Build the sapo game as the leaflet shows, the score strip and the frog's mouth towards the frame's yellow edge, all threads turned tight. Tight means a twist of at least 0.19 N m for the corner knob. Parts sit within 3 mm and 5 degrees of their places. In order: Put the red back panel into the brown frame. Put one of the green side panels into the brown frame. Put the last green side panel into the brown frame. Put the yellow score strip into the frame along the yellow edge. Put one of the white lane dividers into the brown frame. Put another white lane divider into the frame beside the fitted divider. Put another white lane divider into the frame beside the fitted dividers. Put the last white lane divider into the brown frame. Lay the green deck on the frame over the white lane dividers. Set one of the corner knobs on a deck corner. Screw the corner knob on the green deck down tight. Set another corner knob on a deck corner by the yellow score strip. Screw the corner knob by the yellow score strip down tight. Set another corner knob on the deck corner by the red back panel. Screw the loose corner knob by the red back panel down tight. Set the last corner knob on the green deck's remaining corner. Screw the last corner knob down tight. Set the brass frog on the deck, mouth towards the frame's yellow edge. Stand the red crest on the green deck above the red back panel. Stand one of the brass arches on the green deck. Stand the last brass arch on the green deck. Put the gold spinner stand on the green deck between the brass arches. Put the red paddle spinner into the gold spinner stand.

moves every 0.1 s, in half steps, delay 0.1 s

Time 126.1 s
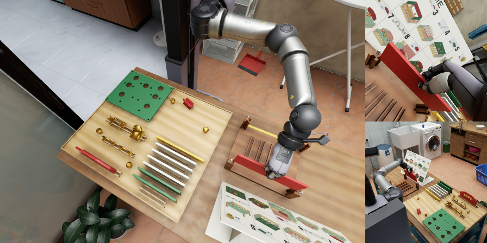C561 R566647288495600499457497410003t513532605i520547606m506547605r491536547e578599385

R499504502
R499506502
R499506502
R501504503
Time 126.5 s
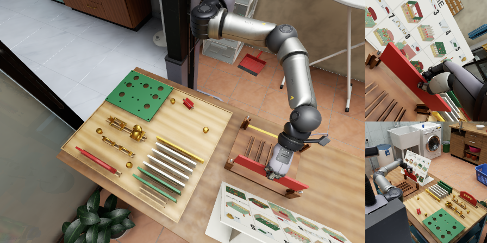C561 R566648287495600499457497410003t513532605i520547606m506547605r491536547e578600385

R504502501
R501500503499500497500
R501500503
R499500504497500497500
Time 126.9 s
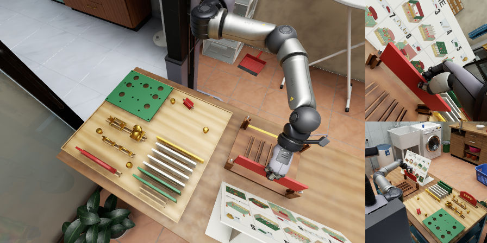C561 R567649287495600499457497410003t513532605i520547606m506547605r491536547e578600384

R499502504497500497500
R496502505
R496502505499500497500
R497500503499500497500
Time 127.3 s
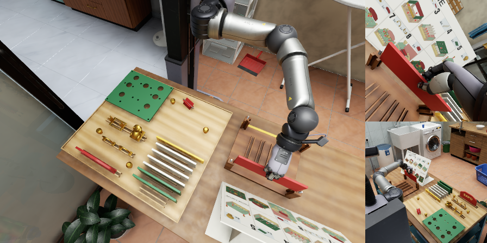C561 R566649287497600498457497410003t513532605i520547606m506547605r491536547e578600385

hold
hold
hold
R499512504
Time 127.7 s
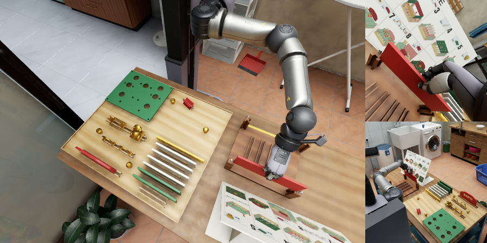C561 R566650287498600498457497410003t513532605i520547606m506547605r491536547e578600385

R499528502e500522496
R499544502
R499552502
R499556502
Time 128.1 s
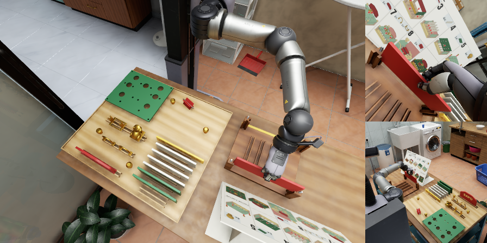C561 R566654287498600498456497410003t513532605i520547606m506547605r491536547e578602385

R501556503
R501552503
R499544502
R499530502
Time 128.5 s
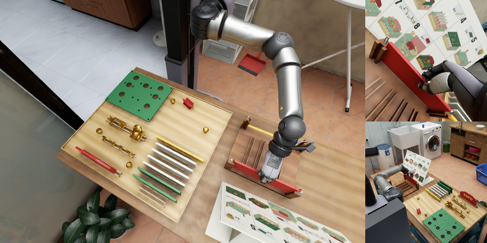C561 R566663287498600498457497410003t513532605i520547606m506547605r491536547e578607384

R499514502
hold
hold
hold
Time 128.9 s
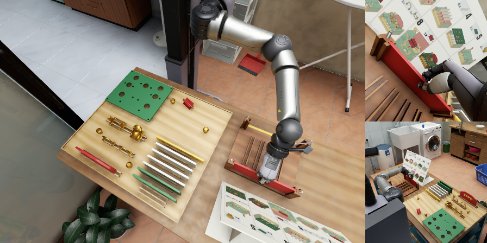C561 R566666287498600498457497410003t513532605i520547606m506547605r491536547e577608384

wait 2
Rt502513495i499493497m499493497
Rt500504499i500498499m500498499
Rt500499500i500501500m500501500
Rt500498500i500502500m500502500
Rt500497500i500503500m500503500
Rt500496500i500504500m500504500
Ri500504500m500504500r500499504
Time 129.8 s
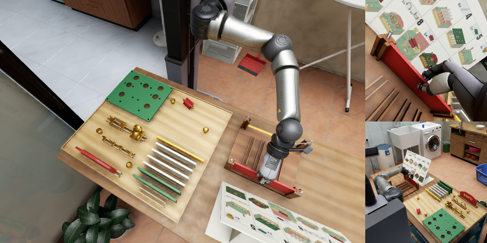C561 R566666287498600498457497410009t513528605i520550605m506550606r491536547e577608384

hold
Ri500501500r500499505
Rr500499505
hold
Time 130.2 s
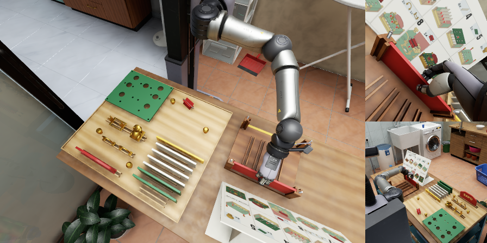C561 R566666287498600498457497410015t513526605i520553605m506553606r491534552e577608384

Rr500500503
R499494502
R499476502
R499452502e502482501
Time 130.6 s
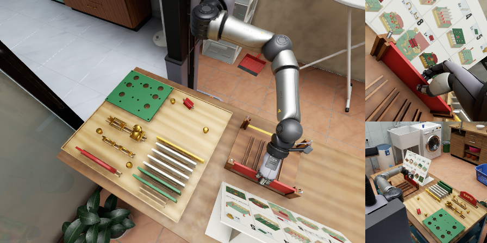C561 R566666287498600498457497410015t513526605i520553606m506553606r491534555e577608384

R497424503
R489404502
R460406499
R426416497e490448487
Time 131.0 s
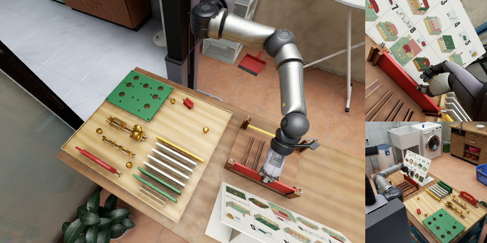C561 R565655287498600498457497410015t513526605i520553606m506553606r491534555e578604385

R393434495500502500500
R373450491501502498500
R364460492501504498500
R359468492
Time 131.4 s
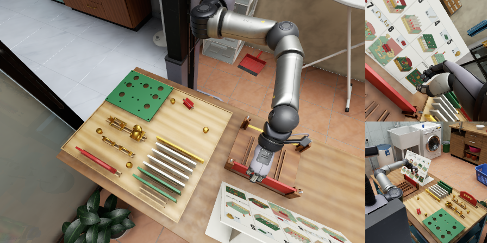C561 R550645286498600498456497410015t513526605i520553606m506553606r491534555e576596382

R357478492e451458451
R355488491500502500500e444466446
R355500491500502500500e438474444
R355510491502504501500
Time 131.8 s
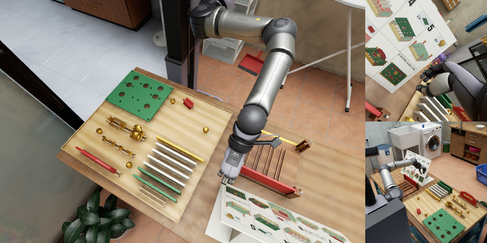C561 R528642284499600498455498411015t513526605i520553606m506553606r491534555e568588375

R357520492
R360528491
R360532491500502500500e408496438
R360534491501502498500e406504444
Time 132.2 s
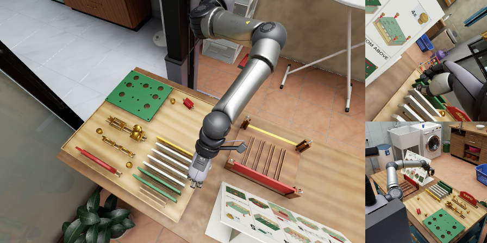C561 R506645281499600499454499411015t513526605i520553606m506553606r491534555e557585365

R360534491e399512446
R362534491500504500500e394518448
R364536492e393526454
R374538494
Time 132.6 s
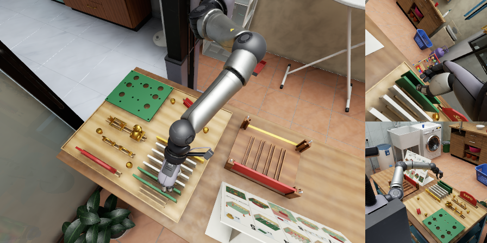C561 R484650279499600500452500412015t513526605i520553606m506553606r491534555e542586356

R403544495498502499500
R439546498
R470534499
hold
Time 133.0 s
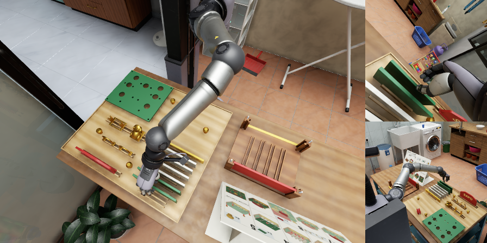C561 R469657278500600500452500412015t513526605i520553606m506553606r491534555e528590351

R497506501500500500500
hold
R501500503
hold
hold
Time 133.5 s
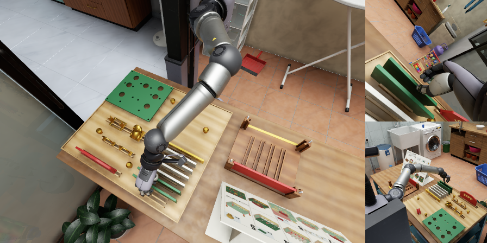C561 R468659278500600500452500413015t513526605i520553606m506553606r491534555e526591351

hold
hold
R504498501
hold
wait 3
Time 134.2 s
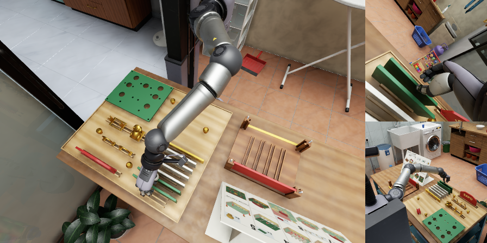C561 R469659278500600500452500413015t513526605i520553606m506553606r491534555e526591351

R501516503
R501532503
R499544502
R499544502
R500532500
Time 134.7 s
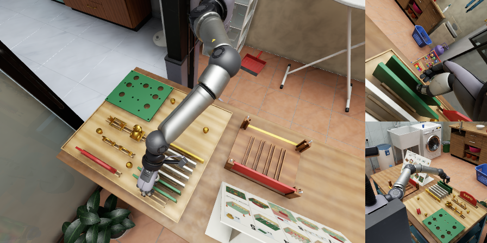C561 R469663278500600500452500413015t513526605i520553606m506553606r491534555e525592351

R501518503
hold
hold
hold
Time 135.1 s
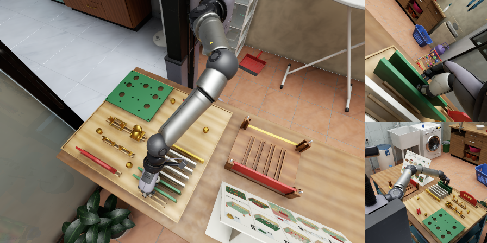C561 R469667278500600500452500412015t513526605i520553606m506553606r491534555e524594350

Rt500506500i500495500m499495500
Ri500494500m499494500
Rt500506500i500494500m500494500
Rt500506499i500494499m500494499
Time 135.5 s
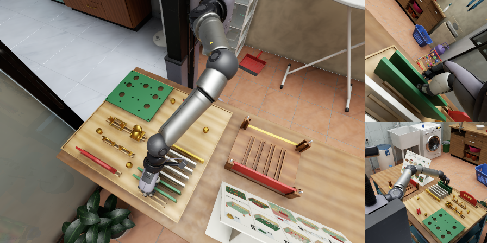C561 R469667278500600500452500412008t513529605i520550606m505550606r491534555e524594350

Rt500504499i500498499m500498499
Rt501511496i499496498m500496497r500500499
Rt502518493i498493497m499493496r500500497
Rt502519493i498491497m499491496
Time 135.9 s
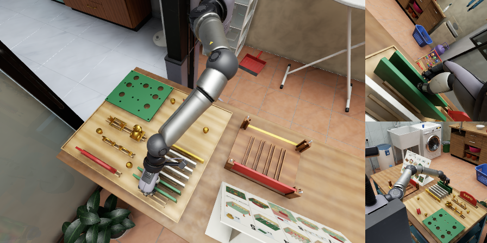C561 R469667278500600500452500412005t513531605i520548605m505548606r491534555e524594350

Rm499491496
R501496503t502517493r500500498
R501492503r500500498
R501474503
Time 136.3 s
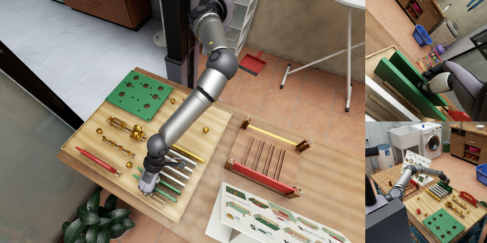C561 R469667278500600500452500412003t513532605i520547606m505548606r491534552e524594350

R501450503i498491496r500500498
R501422503e517476507
R501400503r500501498e521472508
R510386502500498500500e524464511
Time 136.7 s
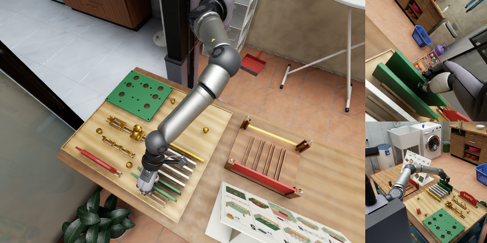C561 R469660278500600500452500412003t513532605i520547605m505547606r491534549e526591351

R522386504500492500500e527458515
R557402509500482500500r500501498e541450522
R591424514500468500500e557448531
R619446519499460502500
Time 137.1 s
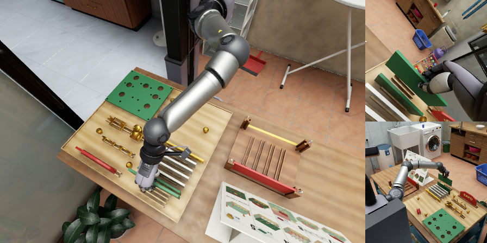C561 R473644278500600500456500410003t513532605i520547605m505547606r491536547e530585353

R636460521499454502500
R644470522501452503500
R646474522502450501500
R648478521502450501500e559466547
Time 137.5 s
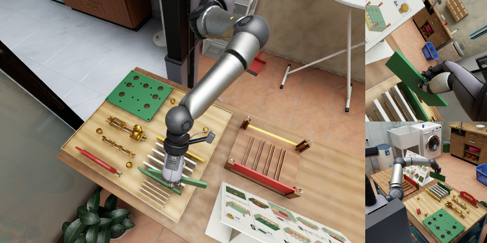C561 R494638281499600500479499402003t513532605i520547605m505547606r491536547e541576360

R648482521500448500500e555472547
R648488521500448500500e554480544
R648492523500448500500
R648494521500450500500
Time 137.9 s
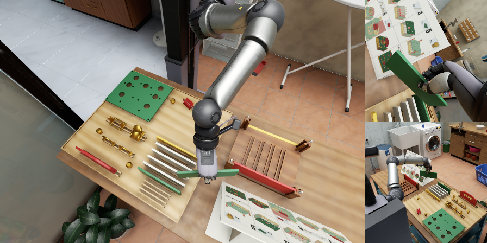C561 R517635284499600499507500400003t513532605i520547605m505547606r491536547e550571367

R648496523500450500500
R648496523499450502500e537496536
R648498523499450502500e536500533
R648498521499448502500e534506528
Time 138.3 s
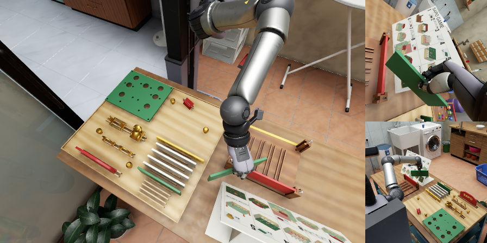C561 R540635288498600499533500406003t513532605i520547605m505547606r491536547e557569374

R648498521500448500500e529508524
R648498523500448500500e527510519
R648498523498450499500e524512516
R648498523498450499500e524518511
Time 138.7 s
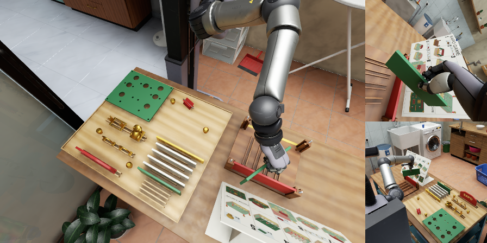C561 R563635291498600498558500418003t513532605i520547605m505547606r491536547e562570378

R648498523498450499500
R648498521500450500500
R644502522500450500500
R634518520500454500500
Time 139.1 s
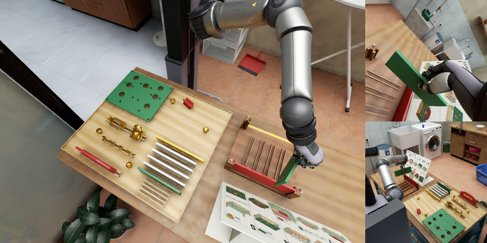C561 R586635294498600497577500437003t513532605i520547605m505547606r491536547e565573380

R615536519500460500500e512552481
R578550513498472499500e511550483
R544552508
R518538505
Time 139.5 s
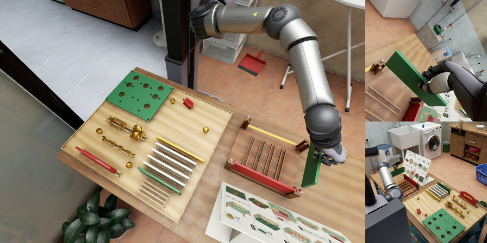C561 R603641296498600497589501454003t513532605i520547605m505547606r491536547e567580377

R505520504
hold
hold
hold
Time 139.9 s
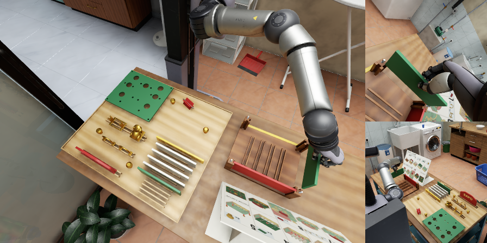C561 R604645296498600496589500455003t513532605i520547605m505547606r491536547e568583376

hold
hold
hold
R497496503
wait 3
R499496504
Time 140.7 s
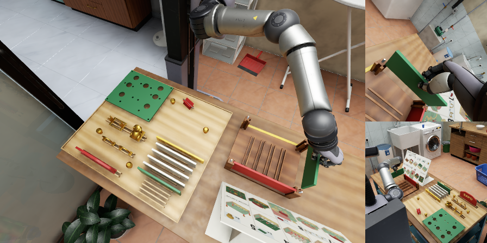C561 R604645296498600496589500455003t513532605i520547605m505547606r491536547e568583376

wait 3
R497506501
R497514501
R497518501
R497514501
R499510502
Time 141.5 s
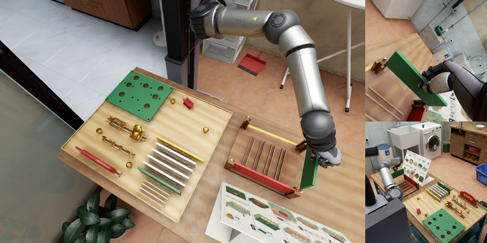C561 R603647296498600496589500455003t513532605i520547605m505547606r491536547e568583376

R499506502
R500504504
R500502506
R500500506501500498500
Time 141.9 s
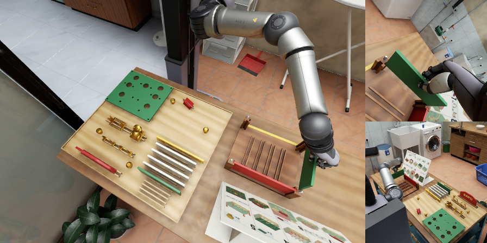C561 R603649296498600496589500455003t513532605i520547605m505547606r491536547e568584376

hold
R499498504503500497500
R497500501
R497500501
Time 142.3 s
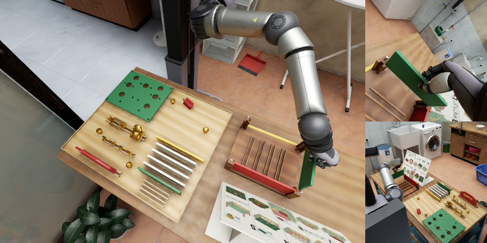C561 R604649297499600497589499455003t513532605i520547605m505547606r491536547e568584376

R497502501501500496500
hold
R497498503
hold
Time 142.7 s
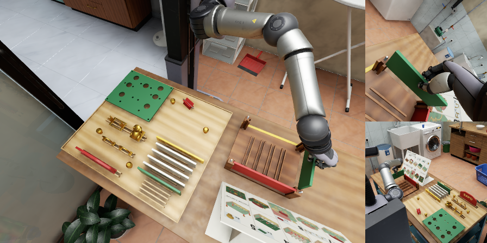C561 R603650296501600498589499455003t513532605i520547605m505547606r491536547e567584375

hold
hold
R499512502
R499528502
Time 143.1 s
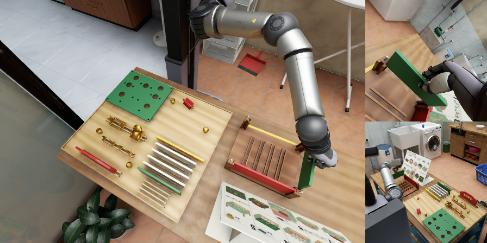C561 R603650296501600498589498455003t513532605i520547605m505547606r491536547e567584375

R499544502
R499552502e505532493
R499556504
R499556504
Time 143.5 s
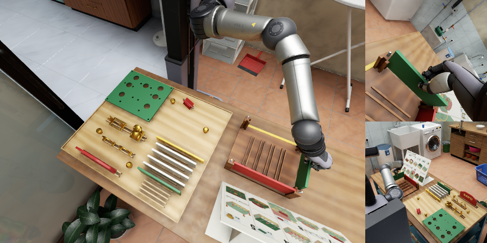C561 R603657296501600498589498455003t513532605i520547605m505547606r491536547e567587374

R499552504
R499544502
R499530502
hold
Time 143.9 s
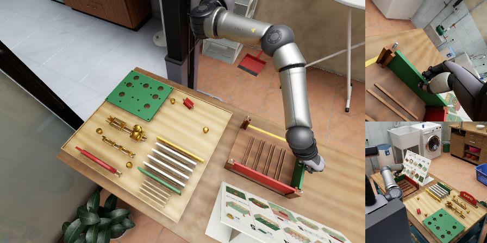C561 R603665296501600498589498455003t513532605i520547605m505547606r491536547e567592372

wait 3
Rt501509497i499495499m500495498
Rt501500500i500499500m500499500
Rt500499500i500501500m500502500
Rt500498500i500503500m500503500
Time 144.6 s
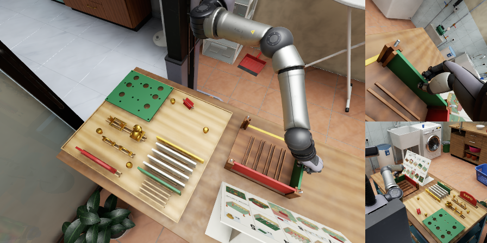C561 R603666296501600498589498455005t513530605i520548606m505548606r491536547e567593372

Rt500497500i500504500m500504500
Rt500495500i500505500m500504500r500499502
Rt500496500i500503500r500499504
Rr500500505
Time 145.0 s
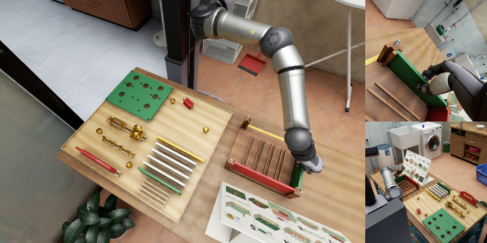C561 R603666296501600498589498455014t513526605i520552606m505552606r491535548e567593372

Rr500499505
Rr500499504
Rr500499503
hold
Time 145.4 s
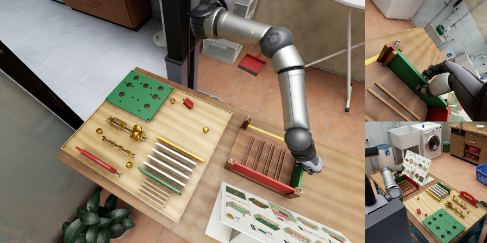C561 R603666296501600498589498455016t512525605i520553606m505553606r491534554e567593372

R499484504r500500501
R499462504
R495432502500502500500
R489406502499504502500
R464404499500514500500e499442523
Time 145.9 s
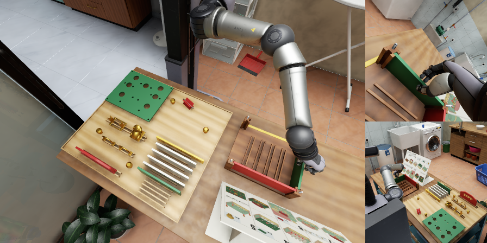C561 R603662296501600498589498455016t512525605i520553606m505553606r491534555e567590373

R426424497500526500500e498440527
R389452493500538500500
R365474493500546500500
R353488492502552501500
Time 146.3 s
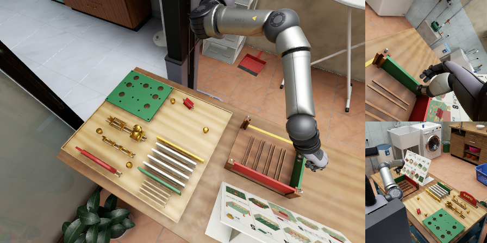C561 R594650295501600498584498445016t512525605i520553606m505553606r491534555e567581376

R348494493502554501500e482466502
R348498493501554503500e484476498
R349498491501552503500e480482490
R349498491501552503500e476486484
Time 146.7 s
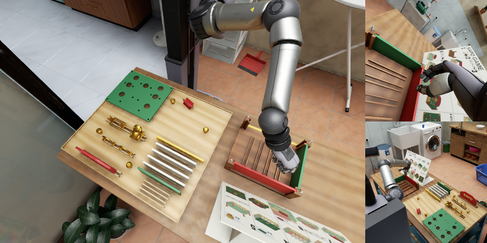C561 R572649293501600499565498424016t512525605i520553606m505553606r491534555e564575377

R349498491500554500500e471488480
R349500491500554500500e469492475
R347500492500554500500e466496472
R349500491502552501500e464502467
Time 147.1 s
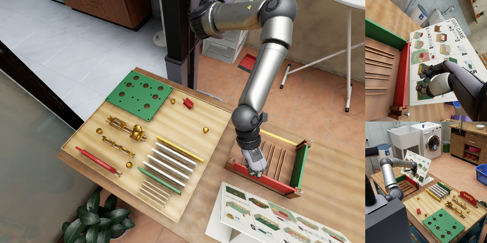C561 R548649291500600499541499409016t512525605i520553606m505553606r491534555e560572374

R349504491502554501500e461508463
R349506491502552501500e458512460
R349510491499554502500e454516458
R349510491499554502500e450520457
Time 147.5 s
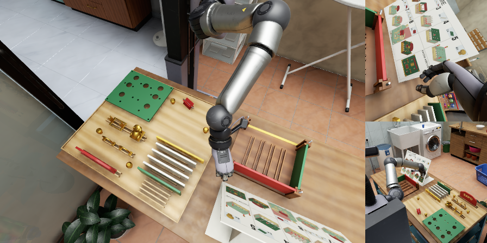C561 R525649289500600500514500401016t512525605i520553606m505553606r491534555e554573369

R349512491500554500500e446526456
R349512491500554500500e443532454
R349514491500552500500e439538453
R351514491500552500500e436540456
